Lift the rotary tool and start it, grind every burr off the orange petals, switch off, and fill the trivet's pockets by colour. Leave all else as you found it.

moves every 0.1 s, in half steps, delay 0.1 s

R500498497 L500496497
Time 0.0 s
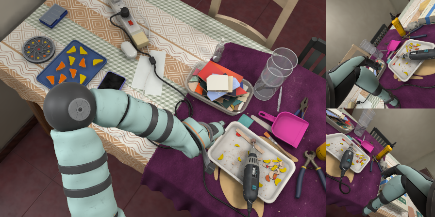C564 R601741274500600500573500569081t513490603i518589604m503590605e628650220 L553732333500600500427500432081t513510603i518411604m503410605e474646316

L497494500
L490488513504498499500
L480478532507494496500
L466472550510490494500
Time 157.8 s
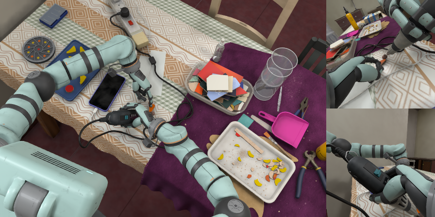C564 R491768368419558508485466593027t512515605i517557607m502551605e563728283 L502786394480592467405491531000t528434579i523408602m505467554e429740378

hold
Li495520504
R499496498
hold
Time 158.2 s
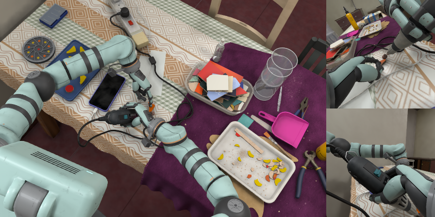C564 R491768368419558508486467593027t512515605i517557607m502551605e563727283 L502786394480592467405491531000t528434579i524408602m505467554e429740378

R499498498
hold
R499496498
R499496498
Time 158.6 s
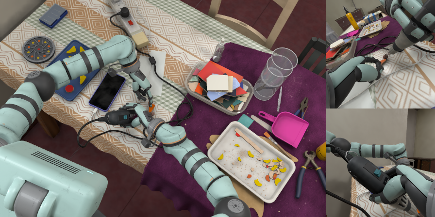C564 R490768368419558508486467593027t512515605i517557607m502551605e563728283 L502786395480592467405491531000t528434579i524408602m505467554e429740378

R499496498
hold
hold
R499496498
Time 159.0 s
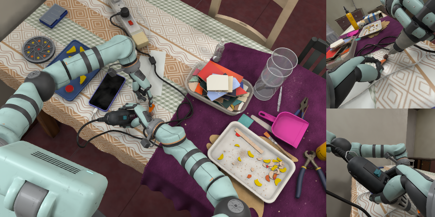C564 R490768367419558508486467593027t512515605i517557607m502551605e563728283 L502786395480592467405491531000t528434579i524408602m505467554e429740378

hold
hold
hold
hold
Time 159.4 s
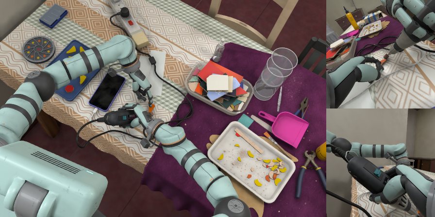C564 R490768367419558508486467593027t512515605i517557607m502551605e563728283 L502786395480592467405491531000t528434579i524408602m505467554e429740378

Li494519504
hold
hold
hold
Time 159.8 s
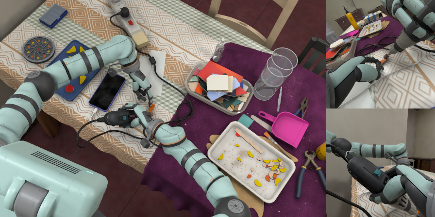C564 R490768367419558508486467593027t512515605i517557607m502551605e563728283 L502786395480592467405491531000t528434579i524408602m505467554e429740378

hold
hold
hold
hold
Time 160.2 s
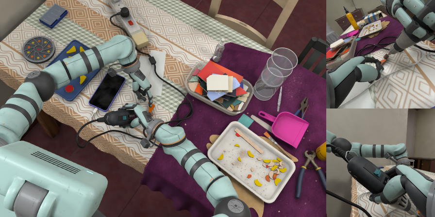C564 R490768367419558508486467593027t512515605i517557607m502551605e563728283 L502786395480592467405491531000t528434579i524408602m505467554e429740378

hold
R501498502
hold
hold
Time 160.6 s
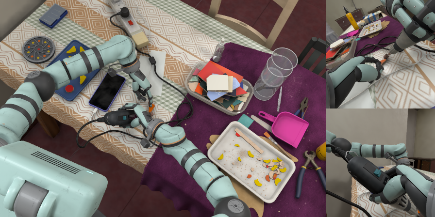C564 R490768367419558508486467593027t512515605i517557607m502551605e563728283 L502786395480592467405491531000t528434579i524408602m505467554e429740378

hold
hold
hold
hold
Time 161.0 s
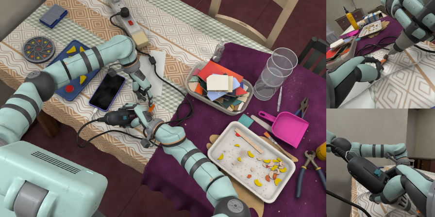C564 R490768368419558508486467593027t512515605i517557607m502551605e563728283 L502786395480592467405491531000t528434579i524408602m505467554e429740378

hold
R501496502
hold
Li493518504
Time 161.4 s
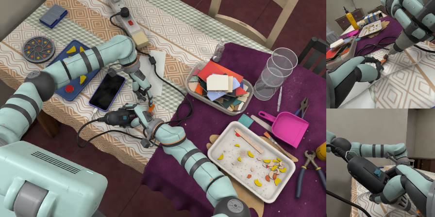C564 R490768368419558508486467593027t512515605i517557607m502551605e563728283 L502786395480592467405491531000t528434579i524408602m505467554e429740378

hold
hold
hold
R501496502
